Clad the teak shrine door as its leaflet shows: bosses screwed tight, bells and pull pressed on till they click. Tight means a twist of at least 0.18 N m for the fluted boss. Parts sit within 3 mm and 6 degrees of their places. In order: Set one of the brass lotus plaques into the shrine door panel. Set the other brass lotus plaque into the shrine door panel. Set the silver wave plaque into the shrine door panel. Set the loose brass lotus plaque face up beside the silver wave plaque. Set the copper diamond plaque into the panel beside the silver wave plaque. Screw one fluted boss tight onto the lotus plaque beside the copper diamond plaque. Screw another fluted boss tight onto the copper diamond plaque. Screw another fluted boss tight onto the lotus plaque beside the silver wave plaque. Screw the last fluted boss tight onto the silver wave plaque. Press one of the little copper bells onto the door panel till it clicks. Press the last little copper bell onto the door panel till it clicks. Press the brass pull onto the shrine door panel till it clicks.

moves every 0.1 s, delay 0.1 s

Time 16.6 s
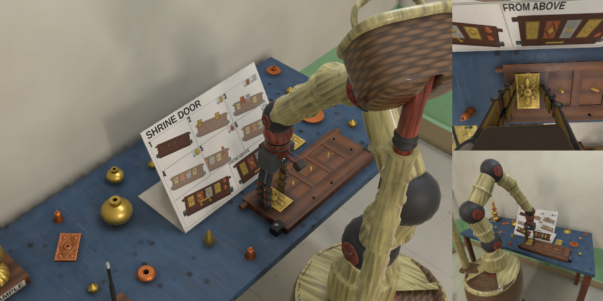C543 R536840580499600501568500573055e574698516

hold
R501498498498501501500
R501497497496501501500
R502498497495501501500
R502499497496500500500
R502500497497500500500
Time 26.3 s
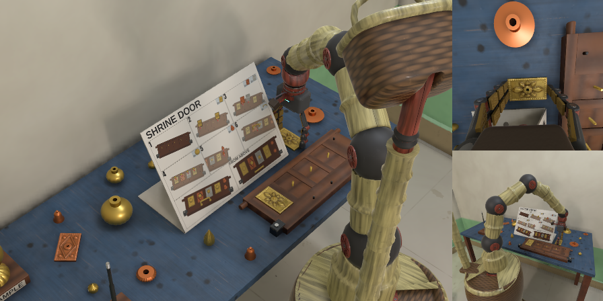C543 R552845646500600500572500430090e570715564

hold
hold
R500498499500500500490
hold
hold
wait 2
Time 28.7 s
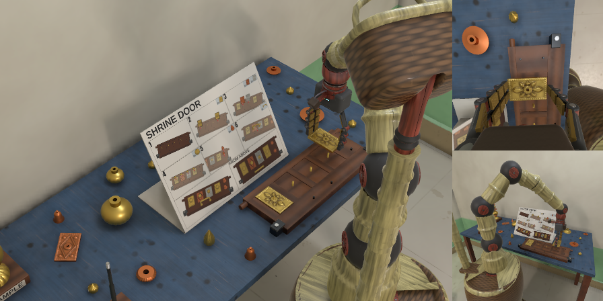C543 R577827624500600501572501431089e581700539

R502509497
R500505498
R500502499
hold
R500499499
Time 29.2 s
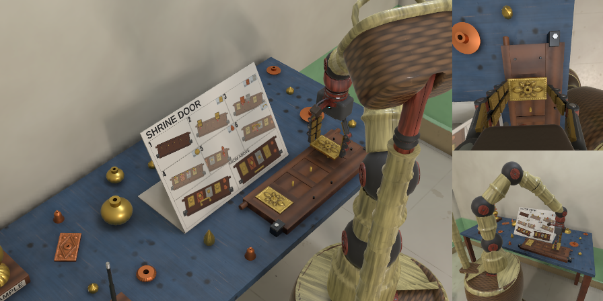C543 R578832623500600500572500431089e581701540

R500499499
hold
hold
hold
R502499498
R502501497499499501500
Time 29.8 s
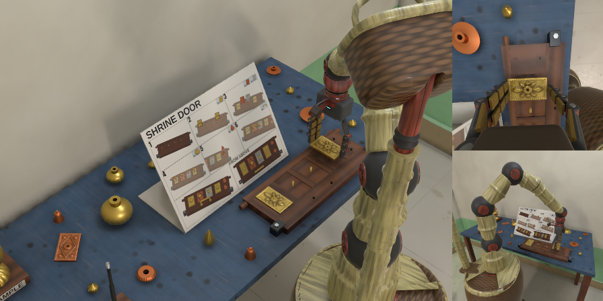C543 R578833623500600500572500431089e581701540

R502502497498499501500
R502504498
R502504499498500500500
R501505498
R501507498498500500500
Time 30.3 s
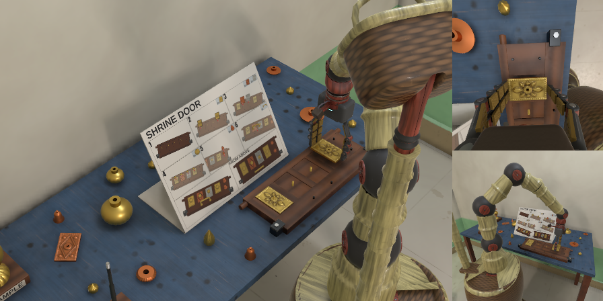C543 R579835622499600497573498432089e582702543

R500509498
R500507498499500501500
R500505498
R501502499
Re499506502
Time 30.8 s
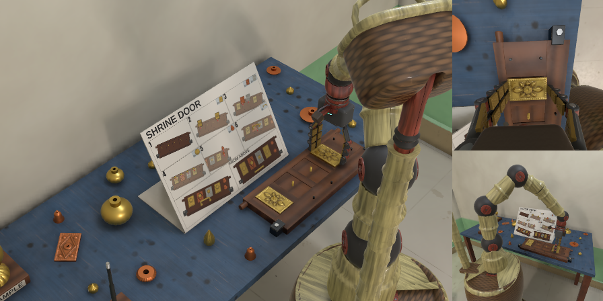C543 R579840622498600495573498432089e582704546

R500500501
R500500503
R500500502502500499500
R500501499504500498500
R500501498505500499500
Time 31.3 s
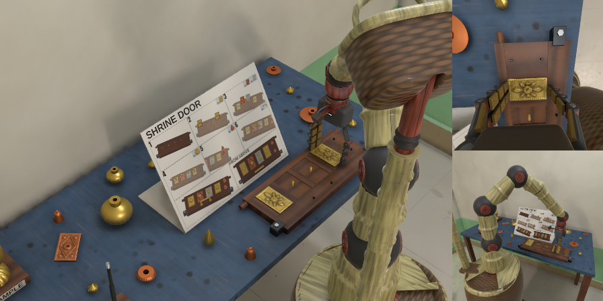C543 R579840623499600497573499432089e582705546

R500501498
R501500498
R501500498500500500500
hold
hold
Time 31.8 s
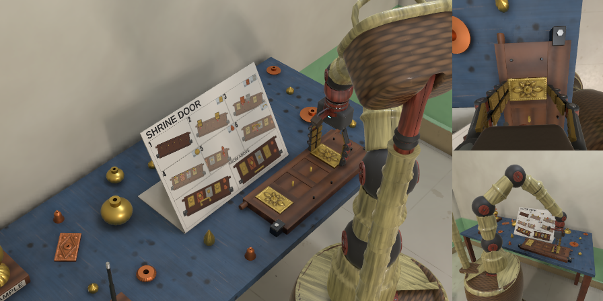C543 R579840623500600501573501432089e582704544

R500500498500500500510
R500500498500500500508
hold
hold
hold
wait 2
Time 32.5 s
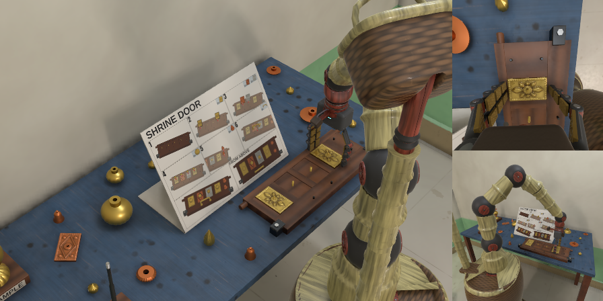C543 R579841622500600501573500432098e582704544

hold
R499493500500500500474
R497483502
R491471509500502500500
R481462519501504500500
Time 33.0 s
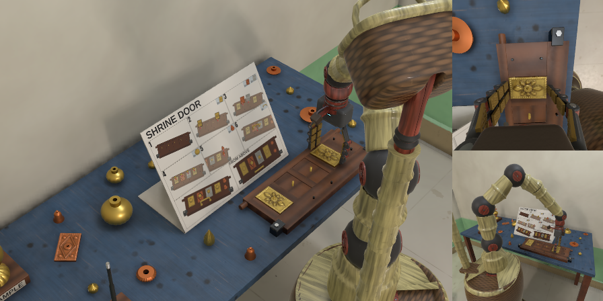C543 R578837622500600500573500432088e581703543

R470456531502505500500
R463458537502506501500
R462466537502506502500
R465470532502506503500
R469461527502506503500
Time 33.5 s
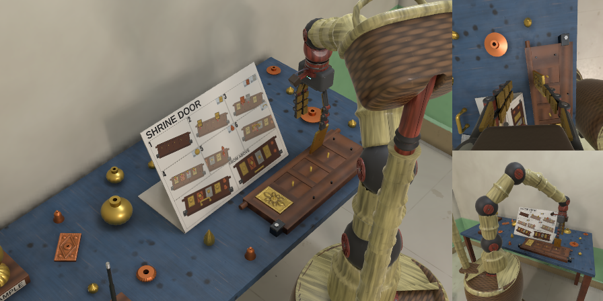C543 R564816637502600499566498425071e577701545

R471455524502506502500
R470457523501505501500
R469460525501505500500
R467461526500505500500
R467460524500506501500
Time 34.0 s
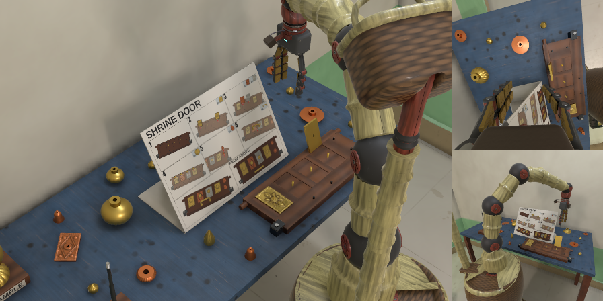C543 R546793652501600500557500418071e570703554

R466460522500506501500
R465460520501505500500
R462461519501505500500
R459463516500505500500
R455469512500506500500
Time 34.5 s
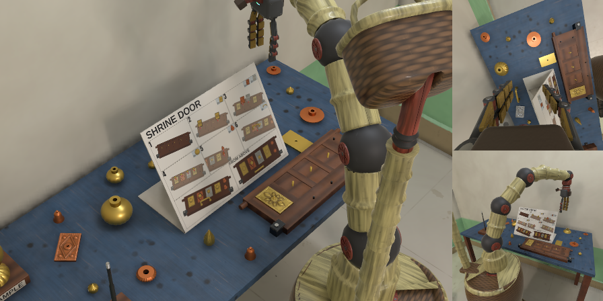C543 R529774662500600500549500413071e563707562

R451478506500506500500
R448491497500505500500
R448506489500505501500
R452520483500504501500
R458530480500503500500
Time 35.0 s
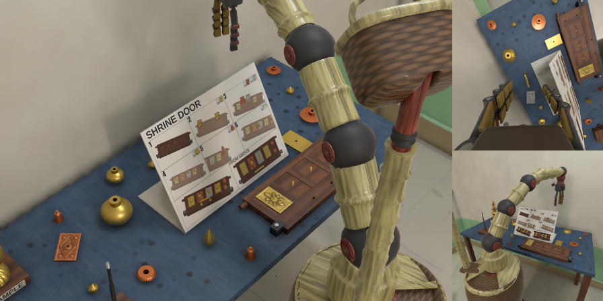C543 R501771662500600500540500408071e547716570

R462535480
R465539480
R467541480
R469543480
R470543480
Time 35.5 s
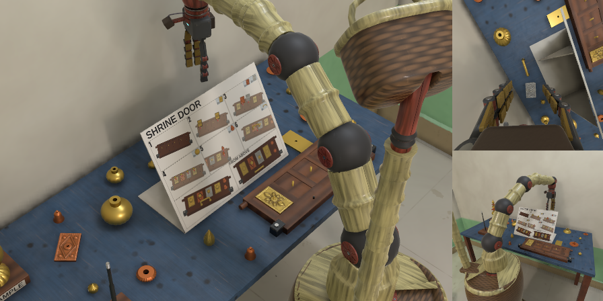C543 R483790654501600500539499408071e540718567

R472544480
R473543481
R474544482
R476543483
R479539484
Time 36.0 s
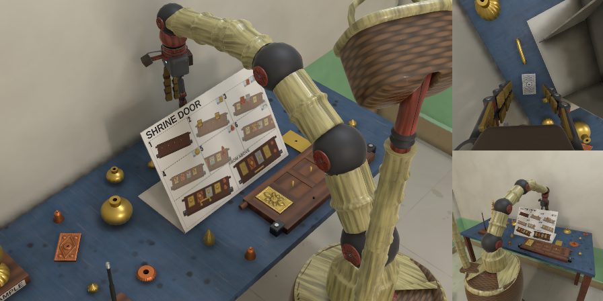C543 R468814645501600500539499408071e532724565

R484531487
R489524490
R494519493
R497514496
R499508498
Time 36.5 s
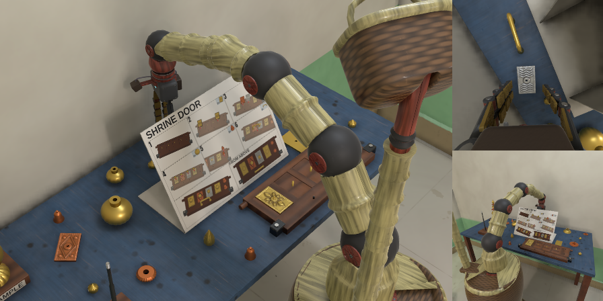C543 R461830640500600500539500408071e526730565

R500504499
R501501499
hold
hold
R502505500
R503513502
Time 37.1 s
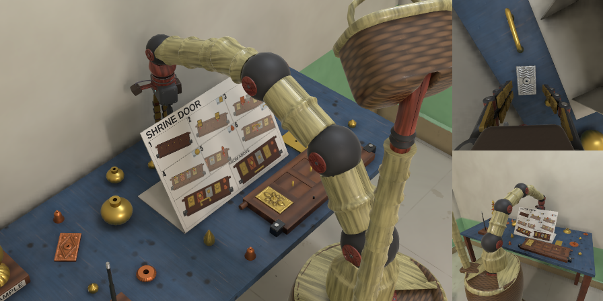C543 R461832640500600500539500408071e526730565

R503520502
R502521501
R502518499
R502512499501499500477
R501505499
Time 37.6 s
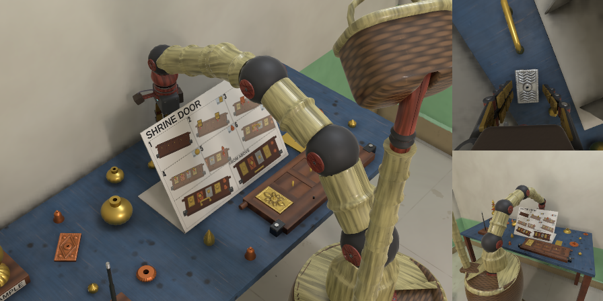C543 R462842641500600500539500408071e525735567

R500502499
hold
hold
hold
hold
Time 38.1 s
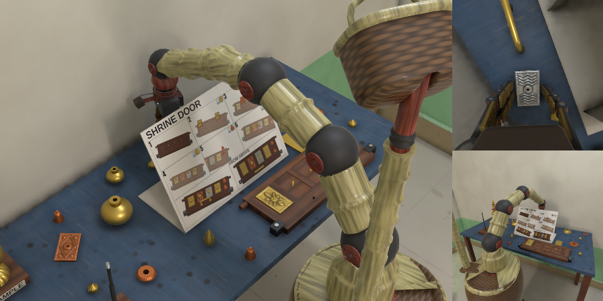C543 R462844641500600500540500408062e525735568

hold
hold
hold
R501486499500500500490
R503474501
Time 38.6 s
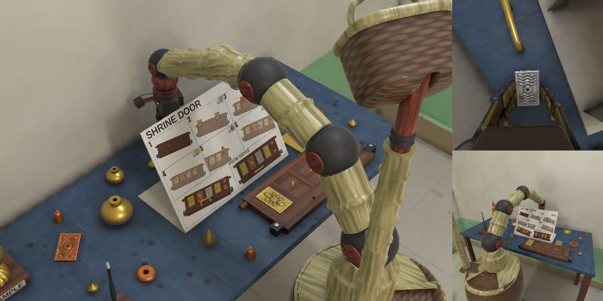C543 R462844641500600500540500408055e525735568

R510461511
R520459520
R528462530
R534469534
R538475535500500500500
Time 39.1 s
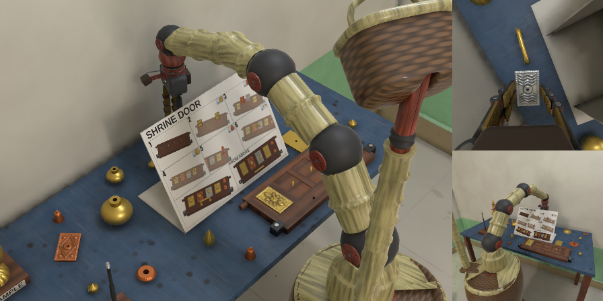C543 R471825651500600500540500408055e532730571

R541479534
R544482533
R546483531
R549485527
R551487523
